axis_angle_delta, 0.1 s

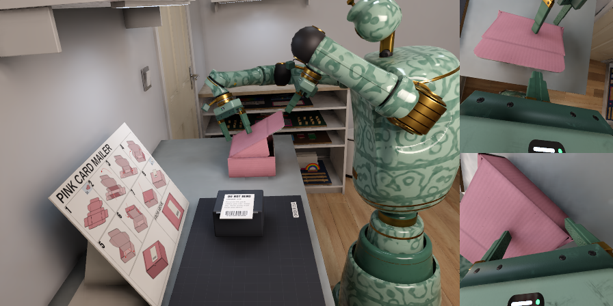R 550 -132 96, -33 27 -90, 68 -59 -43, 110. L 364 -113 188, 55 -1 -84, -3 -100 0, 0. Base. Camera 463 1157 546, 9 -92 -37, -100 -7 -7

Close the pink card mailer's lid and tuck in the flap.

right position: 0.0 0.0 -0.1; rotation: -0.58 -0.81 -0.12 0.4; gripper: 11.0
left position: 0.7 -0.2 -0.3; rotation: -0.76 -0.59 -0.28 0.2
